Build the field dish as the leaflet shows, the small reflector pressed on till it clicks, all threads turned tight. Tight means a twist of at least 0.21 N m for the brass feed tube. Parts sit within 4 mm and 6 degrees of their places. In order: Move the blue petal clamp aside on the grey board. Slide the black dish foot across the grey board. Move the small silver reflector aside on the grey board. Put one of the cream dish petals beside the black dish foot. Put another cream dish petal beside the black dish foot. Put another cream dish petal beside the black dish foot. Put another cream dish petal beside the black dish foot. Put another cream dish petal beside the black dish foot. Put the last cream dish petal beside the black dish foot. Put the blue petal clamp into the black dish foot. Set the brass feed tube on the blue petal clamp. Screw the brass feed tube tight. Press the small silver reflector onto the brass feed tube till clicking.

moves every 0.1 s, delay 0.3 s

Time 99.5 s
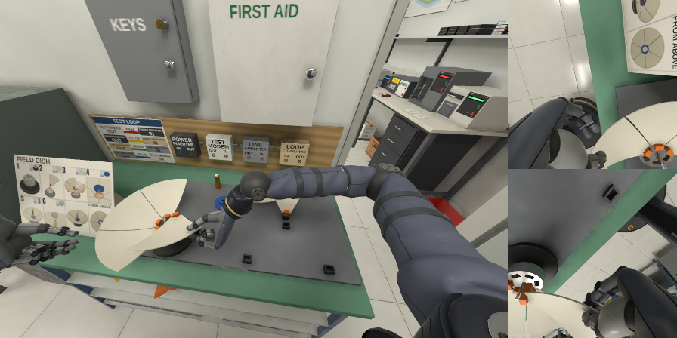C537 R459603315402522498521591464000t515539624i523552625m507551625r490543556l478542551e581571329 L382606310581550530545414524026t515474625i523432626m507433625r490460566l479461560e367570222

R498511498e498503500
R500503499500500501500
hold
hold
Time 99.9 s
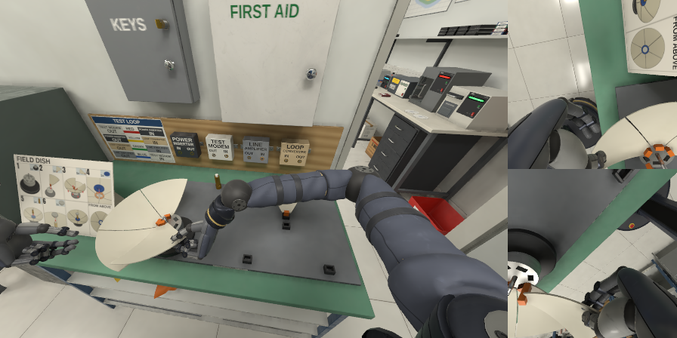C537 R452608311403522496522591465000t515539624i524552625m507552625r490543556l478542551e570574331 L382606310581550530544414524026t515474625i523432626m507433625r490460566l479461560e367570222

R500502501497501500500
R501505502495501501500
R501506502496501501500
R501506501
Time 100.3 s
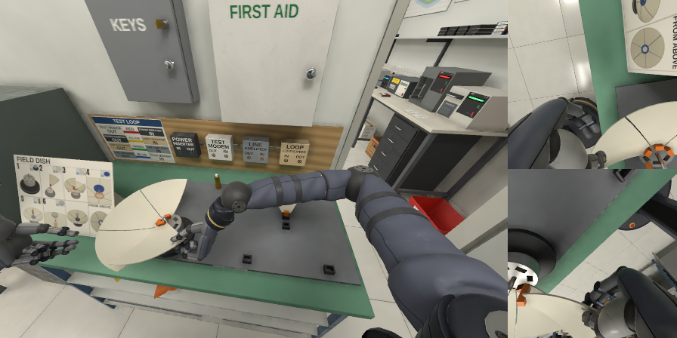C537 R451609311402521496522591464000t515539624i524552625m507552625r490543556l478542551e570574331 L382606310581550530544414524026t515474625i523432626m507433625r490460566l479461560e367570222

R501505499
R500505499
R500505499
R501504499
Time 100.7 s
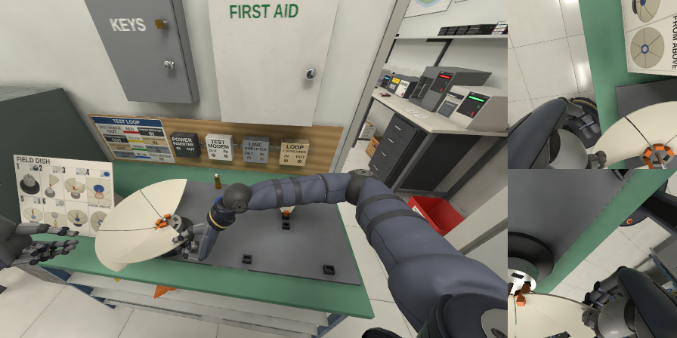C537 R451612312402521496520589460000t515539624i524552625m507552625r490543556l478542551e570577330 L382606310581550530544414524026t515474625i523432626m507433625r490460566l479461560e367570222

R501504499
R501504499
R501505500
R500507500501500501500
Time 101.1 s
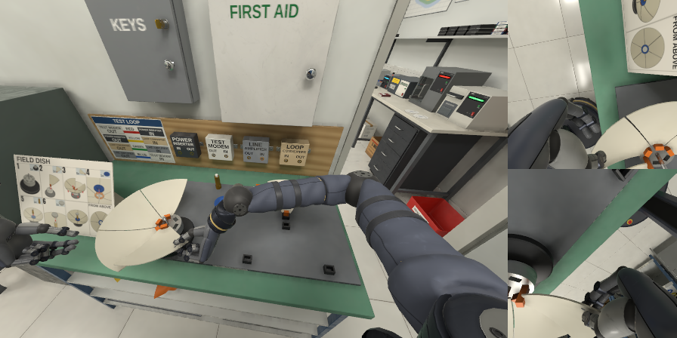C537 R452614311402521496521589460000t515539624i524552625m507552625r490543556l478542551e571578330 L382606310581550530544414524026t515474625i523432626m507433625r490460566l479461560e367570222

R500508501
R501509501501500501500
R501510500502500502500
R500510500
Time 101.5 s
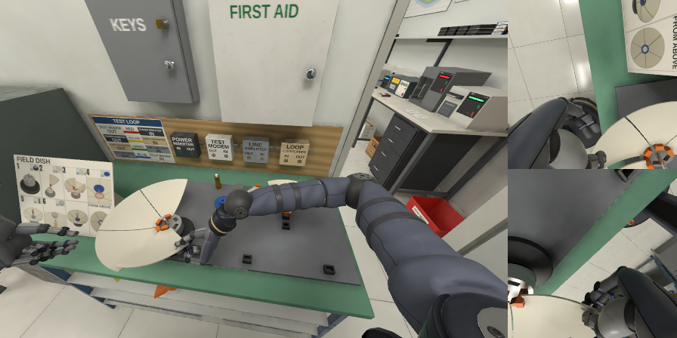C537 R452617311402520496520590460000t515539624i524552625m507552625r490543556l478542551e571579329 L382606310581550530544414524026t515474625i523432626m507433625r490460566l479461560e367570222

R499506502
R499502501
hold
hold
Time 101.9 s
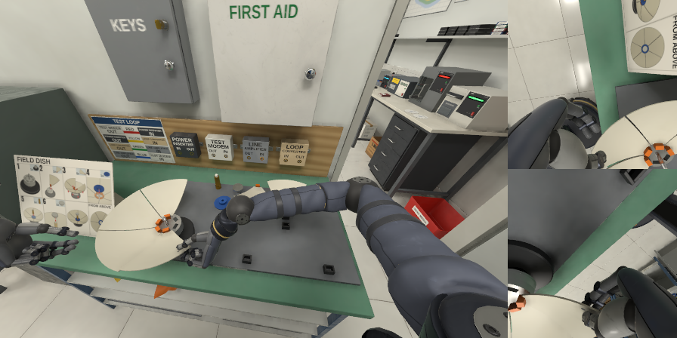C537 R452621311402518496518591462000t515539624i524552625m507552625r490543556l478542551e571582329 L382606310581550530545414524026t515474625i523432626m507433625r490460566l479461560e367570222

Rt501510496i499496498m499496498
Rt499500500i500499500m500499500
Rt500499500i500502500m500502500
Rt500498500i500503500m500503500
Rt500497500i500504500m500504500
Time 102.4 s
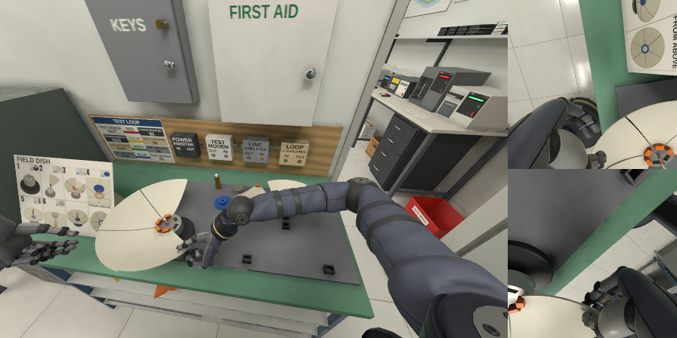C537 R452621311402518496518591462000t515538624i524552625m506552625r490543556l478542551e571582329 L382606310581550530545414524026t515474625i523432626m507433625r490460566l479461560e367570222

Rt500492500i501510500m500511500r500499502l500499501
Rt500490500i500513500m500513500r500497503l501498505
Rt500493500i499510500r500499505l500499504
Rm500504500r500499503l501498504
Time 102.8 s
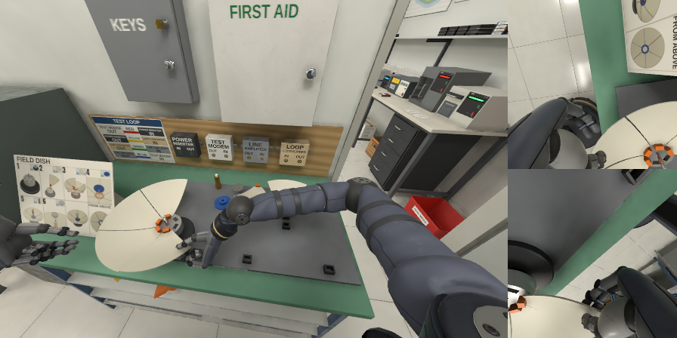C537 R452621312402518496518591462006t515535624i525556625m507556625r490543556l478542551e572582328 L382606310581550530544414524026t515474625i523432626m507433625r490460566l479461560e367570222

Ri499501500r500500502l500499504
R503498495500499498500r500501504l501499504
R507494486500498494500r500500504
R511489478500498491500r500500502
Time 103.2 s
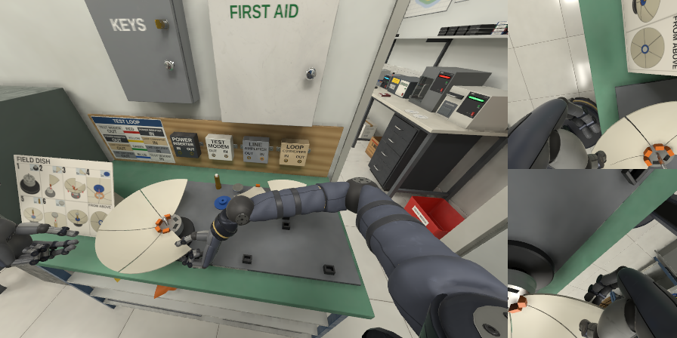C537 R452621312402518496518591462025t515527624i524567625m507567625r490541561l478539556e571582329 L382606310581550530544414524026t515474625i523432626m507433625r490460566l479461560e367570222

R514485473500497489500r500500502l500500501
R512477476499497491500r500499501e495476507
R507465485
R503468494500500499500r500499501
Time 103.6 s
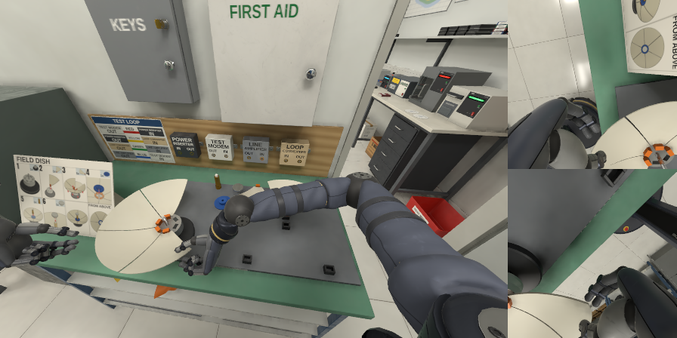C537 R455618305404528494528588462026t515527624i524567625m507567625r490541564l479539559e571579330 L382606310581550530544414524026t515474625i523432626m507433625r490460566l479461560e367570222

R501484498
hold
hold
hold
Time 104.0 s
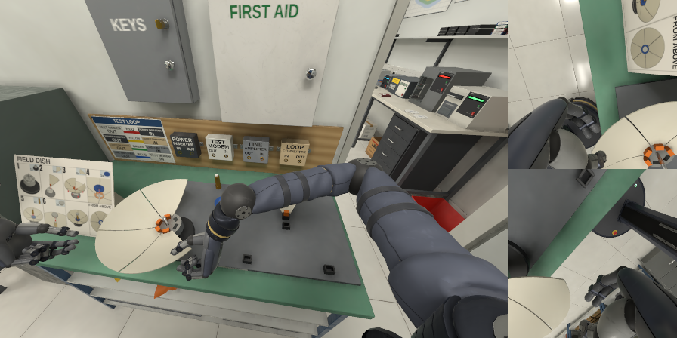C537 R458606299406533493534586463026t515527624i524567625m507567625r490540566l479539560e569569332 L382606310581550530544414524026t515474625i523432626m507433625r490460566l479461560e367570222

R513495511502499500500
R527491523505498500500
R537495531507496500500
R541502533508495500500
R542506535509496500500
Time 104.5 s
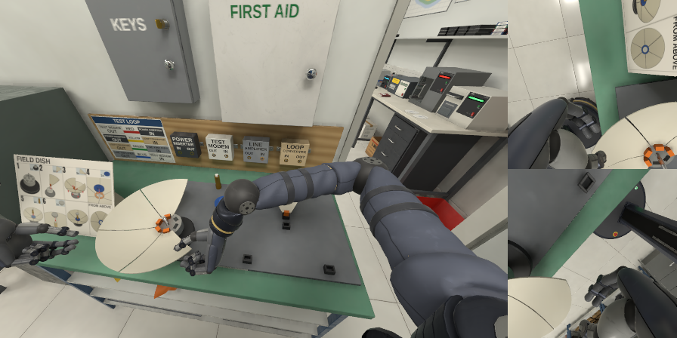C537 R460605301406534492534587464026t515527624i524567625m507567625r490540566l479539560e572568332 L382606310581550530544414524026t515474625i523432626m507433625r490460566l479461560e367570222

R540507535509496500500
R540507534509496500500
R541507534509496501500e536496477
R542507535510496501500e532494477
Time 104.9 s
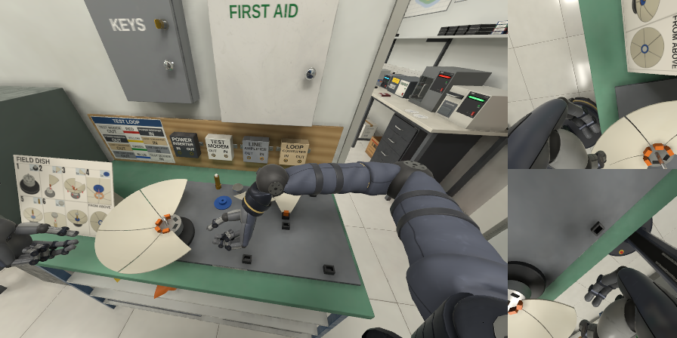C537 R479605317407534491536591478026t515527624i524567625m507567625r490540566l479539560e590567325 L382606310581550530544414524026t515474625i523432626m507433625r490460566l479461560e367570222

R542507534510496501500
R542507533509496501500
R541506533508496501500
R542505534509496501500
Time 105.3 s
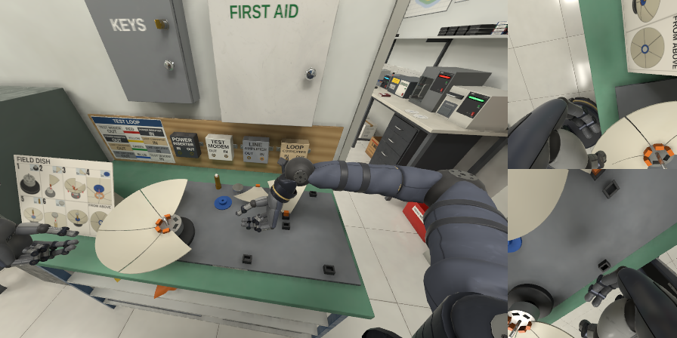C537 R495608330407534490535593491026t515527624i524567625m507567625r490540566l479539560e606565316 L382606310581550530544414524026t515474625i523432626m507433625r490460566l479461560e367570222

R543505533509496501500
R543505532509496501500
R543505532509496502500
R543505532509496502500
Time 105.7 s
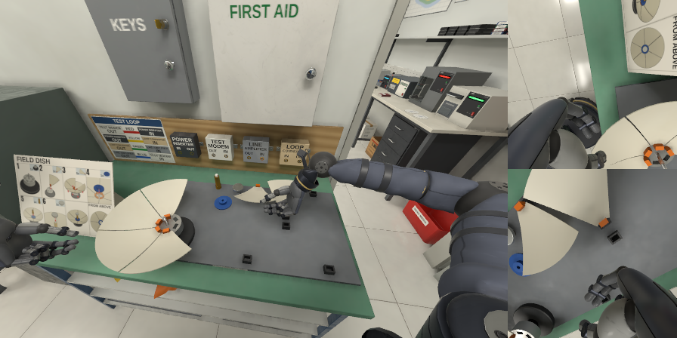C537 R515611347407534488533594507026t515527624i524567625m507567625r490540566l479539560e617565306 L382606310581550530544414524026t515474625i523432626m507433625r490460566l479461560e367570222

R544505532509496502500
R544505531508496502500
R544506530508496502500
R543508530509496502500e499500502
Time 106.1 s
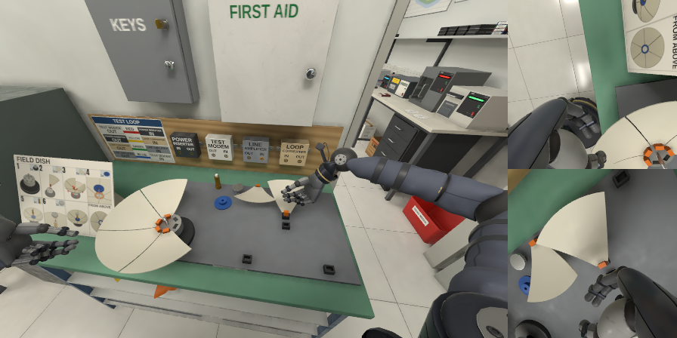C537 R534613361406533487530593522026t515527624i524567625m507567625r490540566l479539560e622565300 L382606310581550530544414524026t515474625i523432626m507433625r490460566l479461560e367570222

R542512530509496502500
R539518528507497502500
R533526523505498501500
R521528515
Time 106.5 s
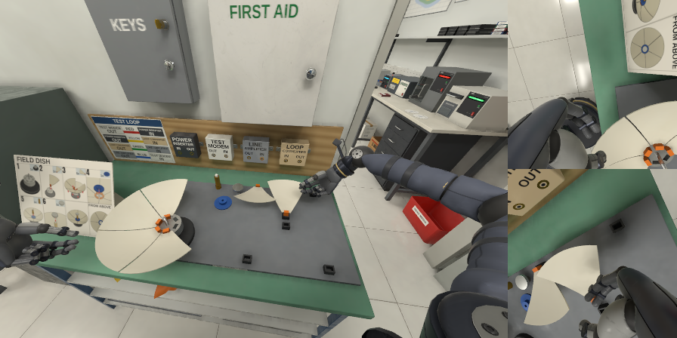C537 R553616374406531485525590535026t515527624i524567625m507567625r490540566l479539560e623566298 L382606310581550530544414524026t515474625i523432626m507433625r490460566l479461560e367570222

R510526507
R503516502501500500500
hold
hold
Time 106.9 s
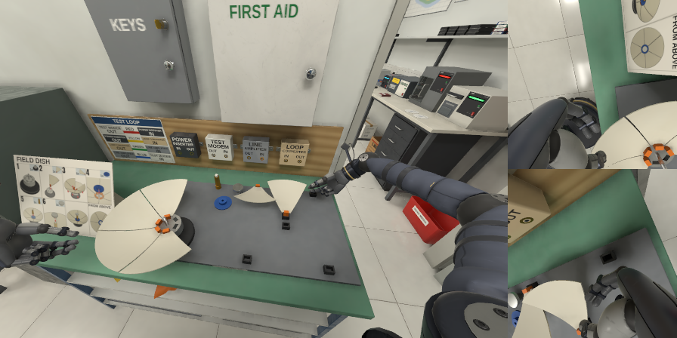C537 R565627383406531484522589541026t515527624i524567625m507567625r490540566l479539560e619570302 L382606310581550530545414524026t515474625i523432626m507433625r490460566l479461560e367570222

R500500500
hold
R500502500
R501508499
R501516499
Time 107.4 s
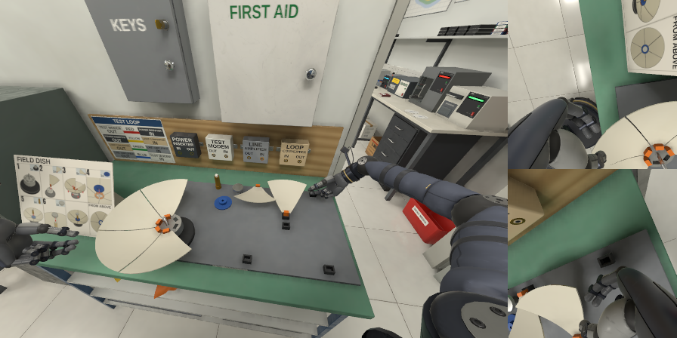C537 R565629383406531484522588542026t515527624i524567625m507567625r490540566l479539560e618572303 L382606310581550530544414524026t515474625i523432626m507433625r490460566l479461560e367570222

R499517501
R496514503
R488508507
R482502511
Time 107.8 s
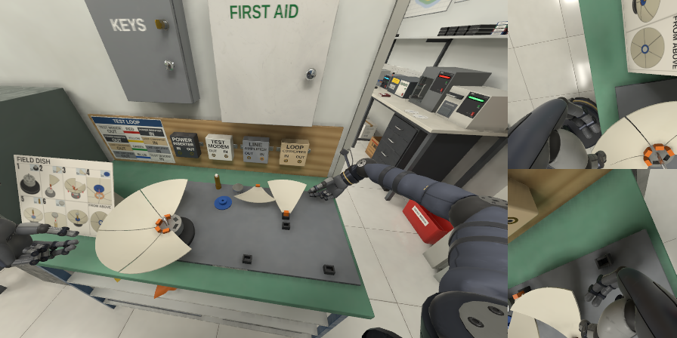C537 R566633383406531484522588541026t515527624i524567625m507567625r490540566l479539560e618573304 L382606310581550530544414524026t515474625i523432626m507433625r490460566l479461560e367570222

R478499513
R479498513t500502500i500497500m500497500
R484499510t501504500i500499500m500498500
R490499506t500502500i500498500m500498500
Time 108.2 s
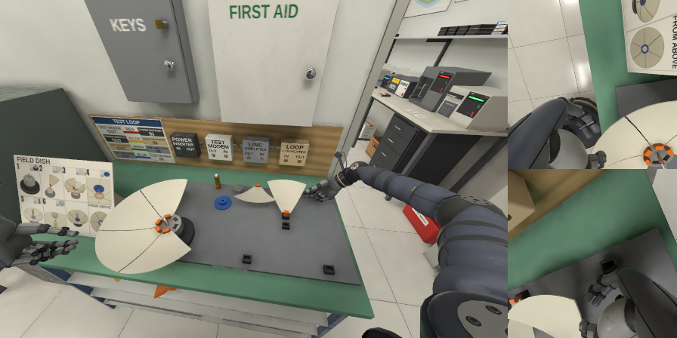C537 R562637385406531484522588541026t515527624i524567625m507567625r490540566l479539560e614576307 L382606310581550530545414524026t515474625i523432626m507433625r490460566l479461560e367570222

R496500502t501505499i500498499m500497499r500500499l500500499
Rt500499500i500499500m500499500r500501500l501500500
R500500500t500504499i500498500m500498499r500500499l500500499
Rt500500501i500499501m500498501r500500501l500500501
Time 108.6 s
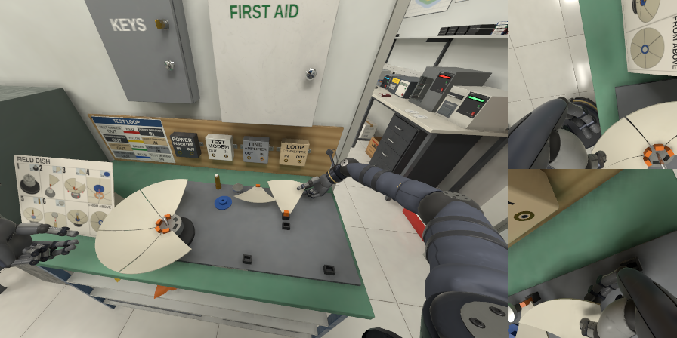C537 R554636390406531484522588541021t515530624i524566625m507565625r490540566l479539560e609577311 L382606310581550530544414524026t515474625i523432626m507433625r490460566l479461560e367570222

Rt500502501i500496501m500496501
Rt500502501i500496500m500496501
Rt500504500i500494500m500495500
Rt500505500i500494500m500494500
Rt500505500i500494500m500494500l500500499
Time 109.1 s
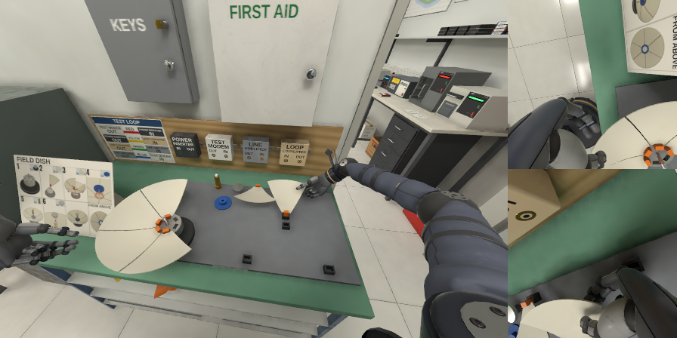C537 R554637391406531484522588541016t515532624i524563626m507562625r490540566l478539560e609577311 L382606310581550530544414524026t515474625i523432626m507433625r490460566l479461560e367570222

Rt500505500i500493500m500494500
Rt500502499m500498499
Rt501507497i499496498m499497498r500500499
Rt501515494i498494496m499494496r500500497l501500497
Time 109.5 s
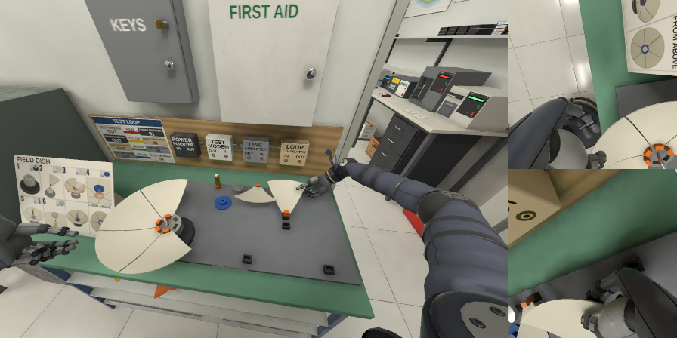C537 R554636391406531484522588541004t515536625i524556626m507555626r490540566l478539560e609577311 L382606310581550530544414524026t515474625i523432626m507433625r490460566l479461560e367570222

Rt502520492i498493495m499492495
Rt502518493r500500497
Ri498492497m499492496r500500497l501501497
R501499501499500501500r500500497
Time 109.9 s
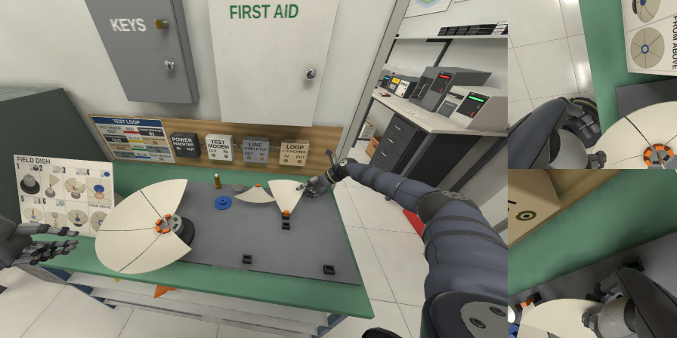C537 R554636390406531484522588541000t515538624i524552626m506552625r490540566l478539559e609577311 L382606310581550530544414524026t515474625i523432626m507433625r490460566l479461560e367570222

R502498501498500503500r500500497
R502496501497501505500m500491496r500500497l500500498
R503493502497501505500
R502489502497500504500
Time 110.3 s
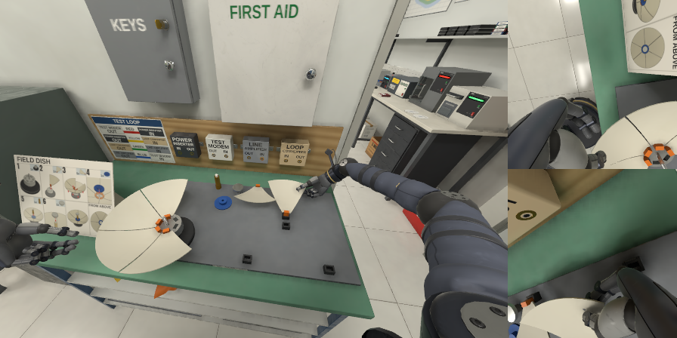C537 R554636391406530484522589541000t515540623i523552625m506552625r490540561l479540555e609577312 L382606310581550530544414524026t515474625i523432626m507433625r490460566l479461560e367570222

R501485502498500503500r500501498l500501498
R500479501499500502500
R500472500499500501500
R500474499r499501499l500501499
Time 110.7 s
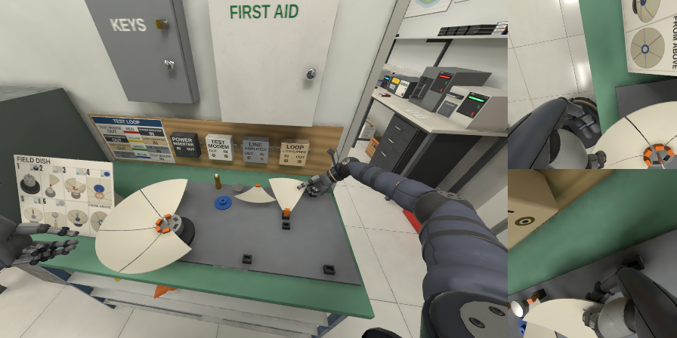C537 R554634391404524483517591537000t515540624i523552625m506552625r491540559l479540553e608578312 L382606310581550530544414524026t515474625i523432626m507433625r490460566l479461560e367570222

R501487499
R500497500
Rr500502499
hold
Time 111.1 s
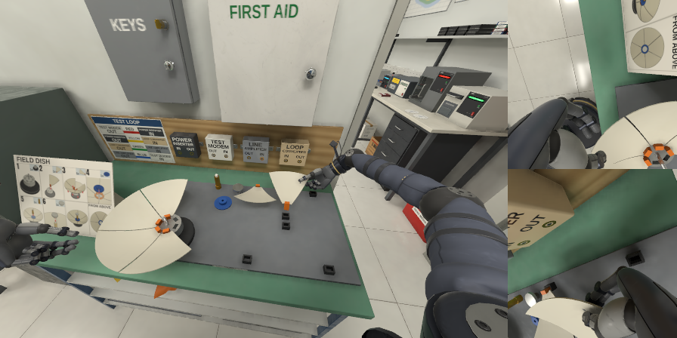C537 R554625391404522483515592536000t515539624i523552625m507552625r491541557l479541551e610574311 L382606310581550530544414524026t515474625i523432626m507433625r490460566l479461560e367570222

hold
hold
R499499499
hold
